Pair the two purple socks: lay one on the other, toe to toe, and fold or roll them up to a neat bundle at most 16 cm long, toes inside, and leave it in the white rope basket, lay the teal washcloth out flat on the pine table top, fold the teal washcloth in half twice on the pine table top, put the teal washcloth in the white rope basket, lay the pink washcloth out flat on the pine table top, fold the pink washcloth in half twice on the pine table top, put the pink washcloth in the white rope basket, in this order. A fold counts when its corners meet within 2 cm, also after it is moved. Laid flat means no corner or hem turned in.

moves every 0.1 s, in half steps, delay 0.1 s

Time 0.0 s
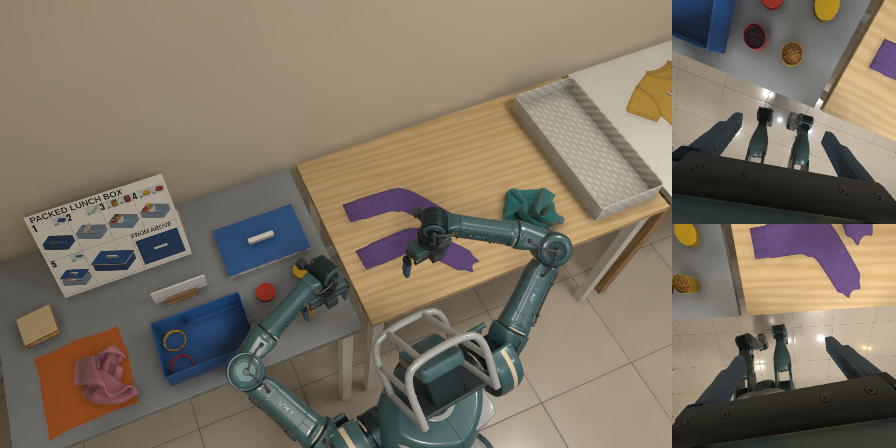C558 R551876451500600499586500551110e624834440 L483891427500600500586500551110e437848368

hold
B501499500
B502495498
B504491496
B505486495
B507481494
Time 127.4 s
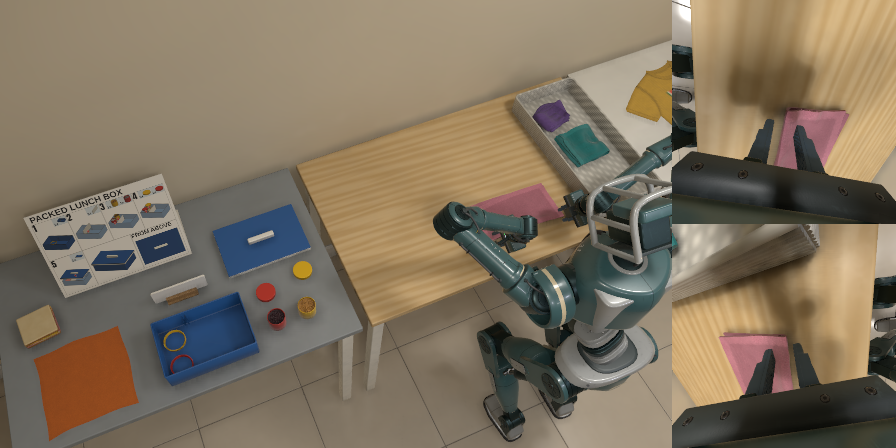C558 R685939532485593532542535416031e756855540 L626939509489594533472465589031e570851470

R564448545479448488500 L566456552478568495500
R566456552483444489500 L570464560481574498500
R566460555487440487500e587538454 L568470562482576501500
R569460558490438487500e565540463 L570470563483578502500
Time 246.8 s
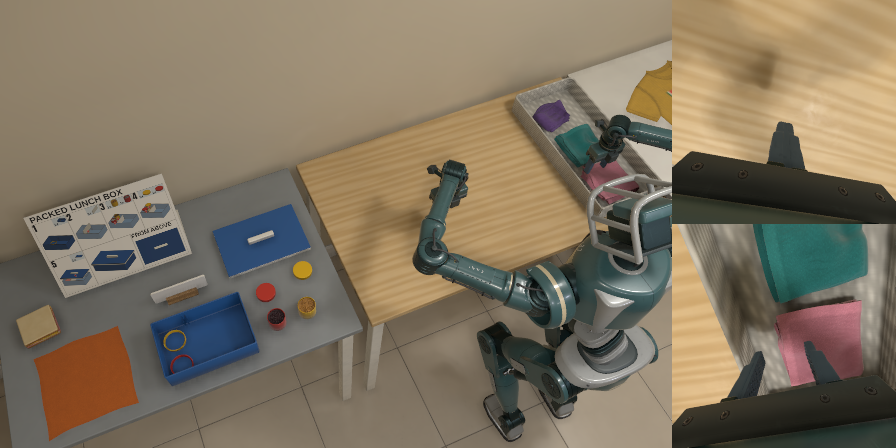C558 R715930572499600500592501538064e778865532 L580926527500600500592500539000e555872456

R500500500
hold
hold
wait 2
R493506515500500500473
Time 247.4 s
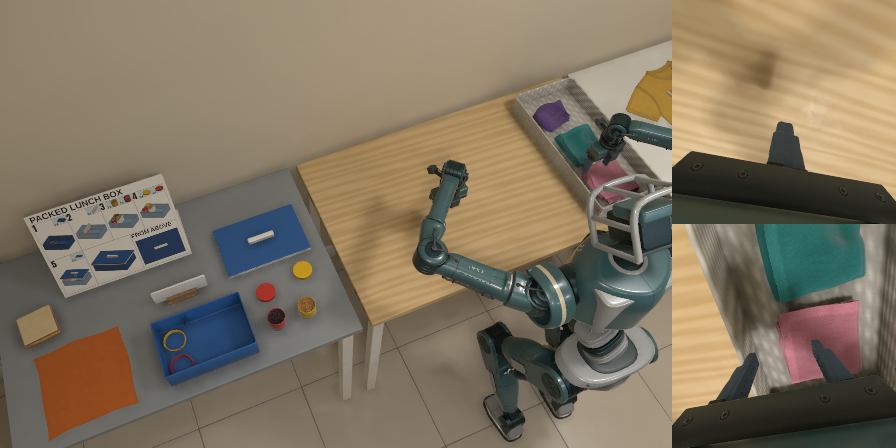C558 R715930572499600500592501538074e778865532 L580926527500600500592500539000e555872456

R486512527500500500462
R484520530
R486522524500500500470
R489526520
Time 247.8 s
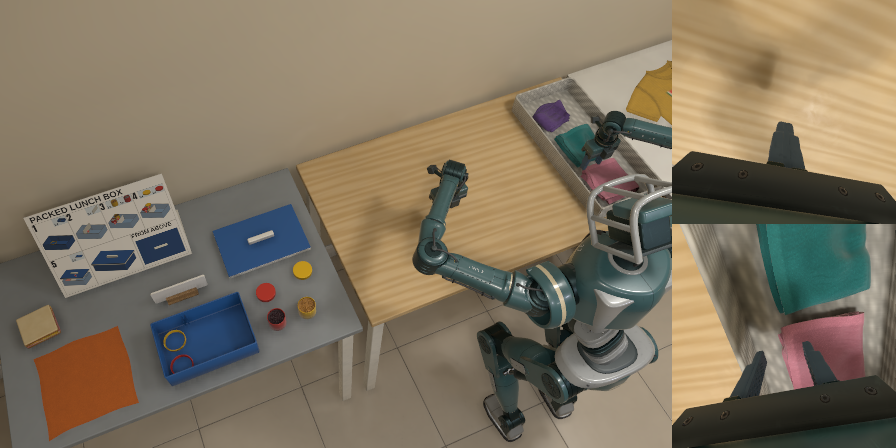C558 R713933577500600500592501538046e774865534 L580926527500600500592500539000e555872456

R490524515
R495516509
R498506503
hold
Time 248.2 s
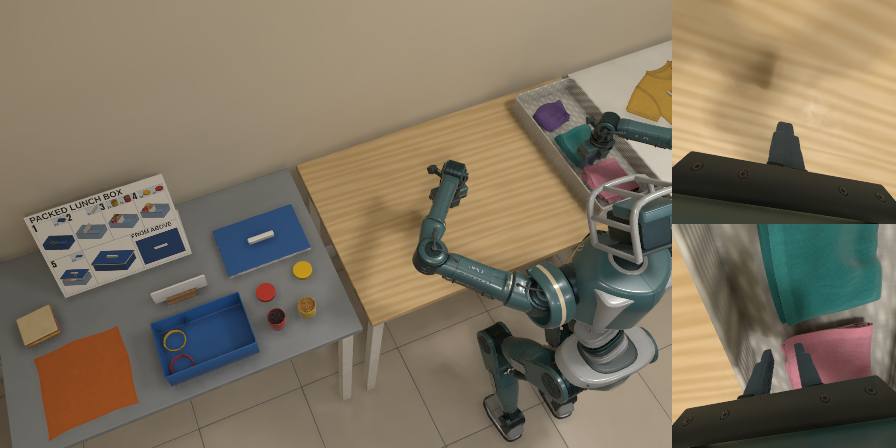C558 R711937579500600500592500538030e771867537 L580926527500600500592500539000e555872456

hold
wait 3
R499504504503500492497
R495510509507500485494
R493514509508500481500e462486516
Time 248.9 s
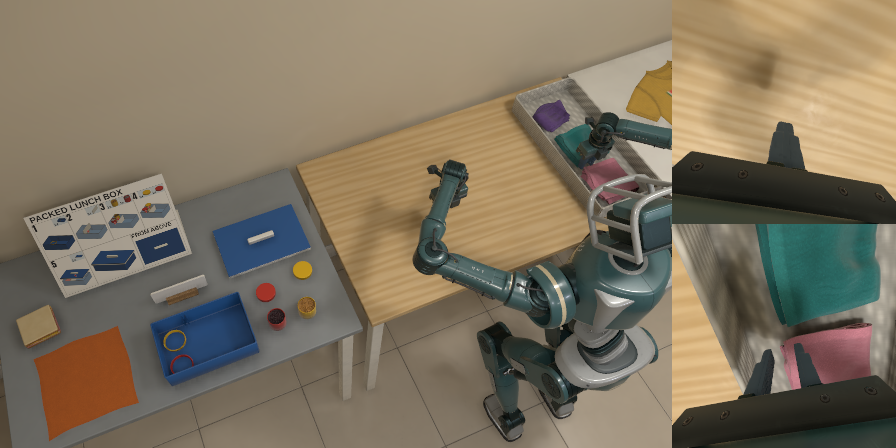C558 R711937580503600502592497538024e770866537 L580926527500600500592500539000e555873456

R494514508508500481500
R497514508508500483500
R499518507506500487500
R501522506
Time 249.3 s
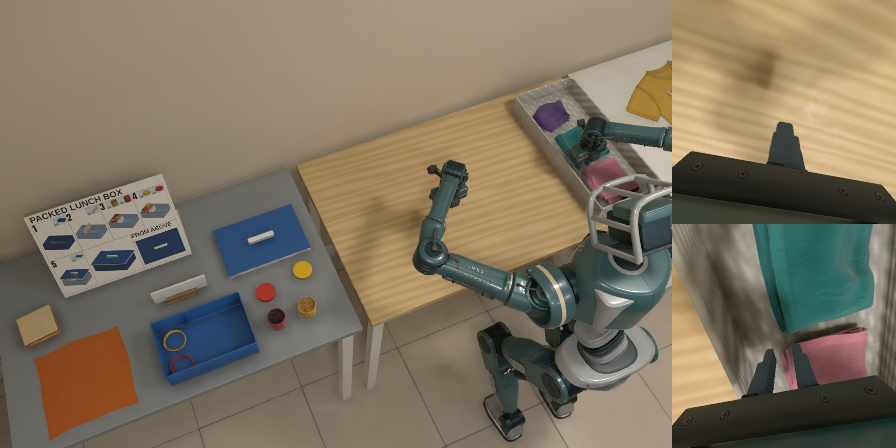C558 R710941582517598507591482538024e762865541 L580926527500600500592500539000e555872456

R503522502501500498489
R506514502
R508504503500500500487
R508500503
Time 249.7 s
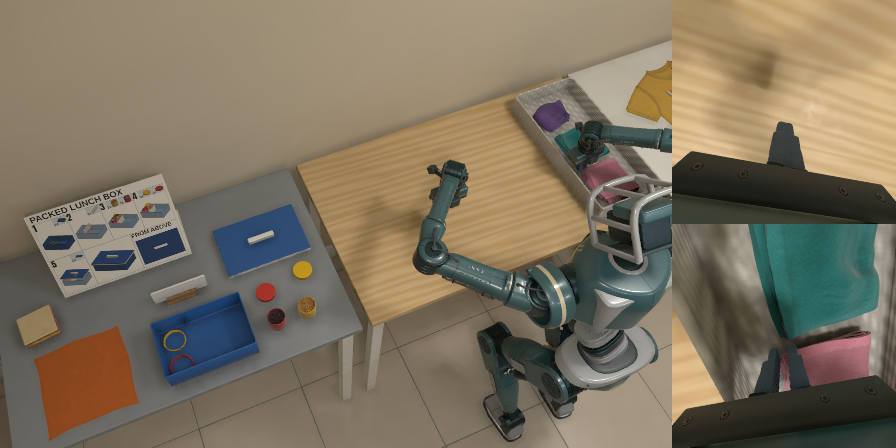C558 R711944582517598508591481538009e761866541 L580926527500600500592500539000e555872456

R506498502500500500495
R506498502
hold
R503500502
